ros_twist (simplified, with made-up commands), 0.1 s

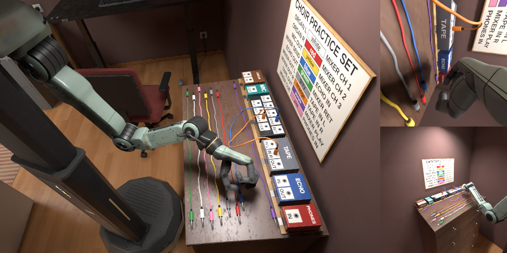R 11 -672 67, -74 -37 -56, 43 -90 2, 9, tips 22 36 129, 24 77 131, 8 52 90, -13 49 80. Base. Camera -319 -712 797, 57 32 -76, 36 -92 -12

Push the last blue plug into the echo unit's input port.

twist: {linear: {x: -0.001, y: -0.002, z: -0.018}, angular: {x: 0.02, y: 0.00, z: -0.01}}
gripper: {position: 0.010}
thumb: {thumb_x: 0.000, thumb_y: 0.000, thumb_z: 0.000}
index: {index_x: 0.000, index_y: 0.000, index_z: 0.000}
middle: {middle_x: 0.000, middle_y: 0.000, middle_z: 0.000}
ring: {ring_x: 0.000, ring_y: 0.000, ring_z: 0.000}
cmd_vel: {linear: {x: 0.000, y: 0.000}, angular: {z: 0.00}}
